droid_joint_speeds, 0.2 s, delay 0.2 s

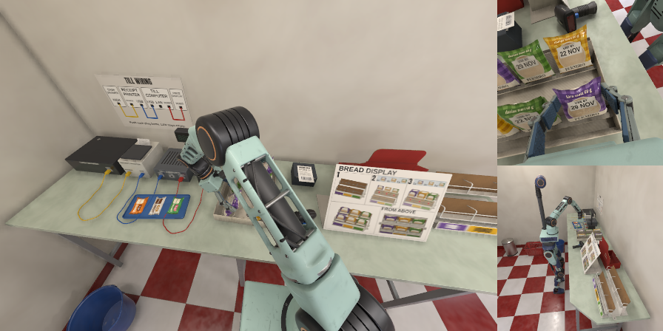R joints -44 53 4 83 -25 73 153, 422 258 92, -3 -56 -83, -100 5 0, 89. Torso joints 435. Base. Camera 2 145 725, 71 8 -70, 12 -99 0

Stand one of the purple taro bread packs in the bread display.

[0.16, -0.41, 0.13, 0.05, -0.05, 0.34, -0.15, 0.36, 0.005, 0.000, 0.000, 0.00]
